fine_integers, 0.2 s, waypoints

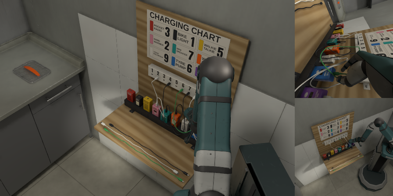R -68 -531 999, -50 -32 -80, 38 -92 13, 8, tips 15 30 125, 15 63 126, 7 43 74. Base. Camera 268 367 1989, -9 -73 -67, -99 12 0
-6787,-53064,99917,27322,4780,-8452,821,1465,3018,12456,1517,6334,12556,670,4344,7399,0,0,0

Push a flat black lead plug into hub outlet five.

-6789,-53076,100010,27320,4780,-8451,1226,1571,2628,12460,1530,6743,12539,666,4372,7456,-4,0,-6
